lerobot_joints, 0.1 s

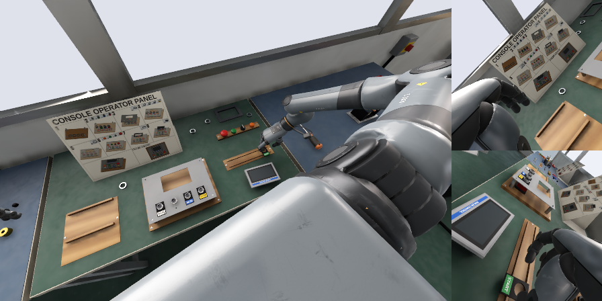R joints 17 92 -58 94 144 -43 -103, 368 -443 57, 1 1 -100, 32 95 1, 26, tips 17 17 107, 27 75 109, 6 43 75, -13 41 66. L joints -21 52 27 134 71 -79 -8, 421 390 288, -1 0 -100, -90 43 1, 85, tips 17 4 123, 28 -98 125, 6 -98 124, -13 -41 67. Torso joints 824. Base. Head -33 57. Camera 109 -37 715, 45 -29 -84, -54 -84 0
{"right_j1.pos": 17.3, "right_j2.pos": 92.5, "right_j3.pos": -58.2, "right_j4.pos": 94.0, "right_j5.pos": 143.6, "right_j6.pos": -43.3, "right_j7.pos": -103.0, "right_grip.pos": 27, "right_thumb_x.pos": 17.1, "right_thumb_y.pos": 17.2, "right_thumb_z.pos": 107.3, "right_index_x.pos": 26.6, "right_index_y.pos": 75.3, "right_index_z.pos": 108.9, "right_middle_x.pos": 5.6, "right_middle_y.pos": 43.5, "right_middle_z.pos": 75.0, "right_ring_x.pos": -13.1, "right_ring_y.pos": 40.5, "right_ring_z.pos": 66.4, "left_j1.pos": -20.6, "left_j2.pos": 51.8, "left_j3.pos": 27.1, "left_j4.pos": 133.7, "left_j5.pos": 71.0, "left_j6.pos": -78.9, "left_j7.pos": -8.3, "left_grip.pos": 89, "left_thumb_x.pos": 17.4, "left_thumb_y.pos": 4.2, "left_thumb_z.pos": 123.5, "left_index_x.pos": 28.2, "left_index_y.pos": -97.7, "left_index_z.pos": 124.7, "left_middle_x.pos": 5.6, "left_middle_y.pos": -97.5, "left_middle_z.pos": 124.3, "left_ring_x.pos": -13.1, "left_ring_y.pos": -40.7, "left_ring_z.pos": 66.6, "t1.pos": 823.7, "forward.pos": 0.0, "left.pos": 0.0, "turn_left.pos": 0.0, "pan.pos": -32.7, "tilt.pos": 57.3}

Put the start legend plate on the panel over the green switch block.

{"right_j1.pos": 17.4, "right_j2.pos": 91.0, "right_j3.pos": -58.4, "right_j4.pos": 92.9, "right_j5.pos": 142.8, "right_j6.pos": -43.1, "right_j7.pos": -103.0, "right_grip.pos": 27, "right_thumb_x.pos": 17.2, "right_thumb_y.pos": 16.7, "right_thumb_z.pos": 107.1, "right_index_x.pos": 26.1, "right_index_y.pos": 75.4, "right_index_z.pos": 108.8, "right_middle_x.pos": 5.6, "right_middle_y.pos": 43.5, "right_middle_z.pos": 75.1, "right_ring_x.pos": -13.3, "right_ring_y.pos": 40.7, "right_ring_z.pos": 66.1, "left_j1.pos": -20.5, "left_j2.pos": 51.9, "left_j3.pos": 27.0, "left_j4.pos": 133.7, "left_j5.pos": 71.0, "left_j6.pos": -78.9, "left_j7.pos": -8.2, "left_grip.pos": 89, "left_thumb_x.pos": 17.3, "left_thumb_y.pos": 4.3, "left_thumb_z.pos": 123.4, "left_index_x.pos": 28.5, "left_index_y.pos": -98.3, "left_index_z.pos": 124.5, "left_middle_x.pos": 5.6, "left_middle_y.pos": -97.2, "left_middle_z.pos": 124.4, "left_ring_x.pos": -13.0, "left_ring_y.pos": -40.7, "left_ring_z.pos": 67.1, "t1.pos": 823.6, "forward.pos": 0.0, "left.pos": 0.0, "turn_left.pos": 0.0, "pan.pos": -32.6, "tilt.pos": 57.3}
